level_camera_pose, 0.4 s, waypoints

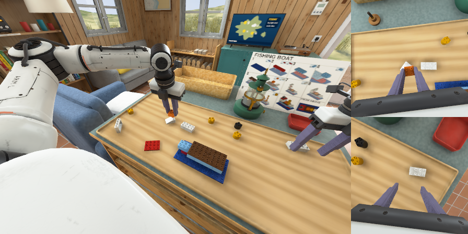R 477 362 242, 0 100 0, 98 0 -22, 77. L -16 345 437, 10 97 22, 89 1 -45, 30. Base. Camera 432, 0 65 76, 100 0 0
R619590310500600500598500478077 L496586359510597522589501455030 B500500500

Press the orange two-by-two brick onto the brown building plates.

L513582328512597521587500451015
